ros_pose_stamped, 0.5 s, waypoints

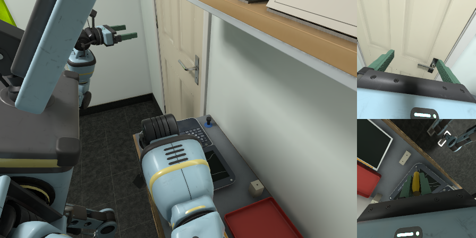R 360 -150 136, 1 1 -100, -78 62 0, 19. L 409 506 355, 97 24 -7, 24 -97 -2, 110. Base. Camera 290 -484 663, 24 72 -65, 94 -35 -3
right_pose: {position: {x: 0.3605, y: -0.1499, z: 0.1362}, orientation: {x: -0.434, y: 0.901, z: 0.005, w: 0.005}}
right_gripper: {position: 0.0187}
left_pose: {position: {x: 0.4089, y: 0.5059, z: 0.3552}, orientation: {x: -0.727, y: -0.080, z: -0.676, w: 0.092}}
left_gripper: {position: 0.1100}
base: {forward: 0.0000, left: 0.0000, turn_left: 0.000}

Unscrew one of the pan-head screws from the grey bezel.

right_pose: {position: {x: 0.3605, y: -0.1499, z: 0.1442}, orientation: {x: -0.083, y: 0.997, z: 0.007, w: 0.001}}
right_gripper: {position: 0.0004}
left_pose: {position: {x: 0.4091, y: 0.5055, z: 0.3547}, orientation: {x: -0.727, y: -0.080, z: -0.676, w: 0.092}}
base: {forward: 0.0002, left: 0.0003, turn_left: 0.000}
